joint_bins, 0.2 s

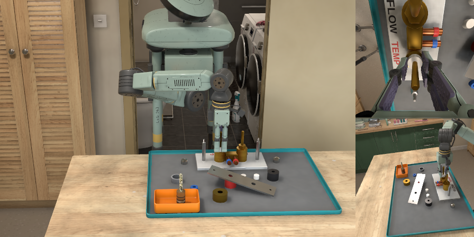R joints 49 112 -72 113 -63 97 -21, 624 93 77, 0 0 -100, 100 0 0, 26. Torso joints 579. Base. Camera 2307 -104 879, -92 2 -38, 3 100 0

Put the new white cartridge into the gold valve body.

128 128 128 128 128 128 128 96 128 128 128 128
